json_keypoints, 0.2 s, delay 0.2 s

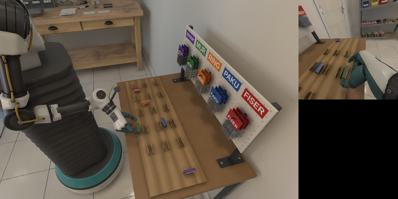R 287 -412 58, 66 -26 -70, -37 -93 0, 44, tips 15 6 124, 15 87 125, 6 44 74, -10 40 66, -21 39 59. Base. Camera 89 -840 716, 38 59 -71, 84 -55 -1
{"arm": {"points": [207.2, -380.6, 142.0, 298.6, -382.0, 57.9, 275.1, -441.5, 57.6], "thumb": [14.9, 6.3, 124.4], "index": [15.3, 86.9, 125.5], "middle": [6.3, 43.7, 73.9], "ring": [-9.6, 40.2, 65.7], "little": [-21.2, 38.7, 59.4]}, "base": [0.0, 0.0, 0.000]}

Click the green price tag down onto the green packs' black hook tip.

{"arm": {"points": [213.8, -383.5, 125.3, 305.7, -383.2, 41.1, 281.0, -445.7, 40.8], "thumb": [14.8, 4.1, 124.6], "index": [15.3, 89.4, 125.6], "middle": [6.3, 43.7, 74.6], "ring": [-9.6, 40.2, 66.4], "little": [-21.0, 38.7, 60.1]}, "base": [-0.1, 0.1, 0.000]}
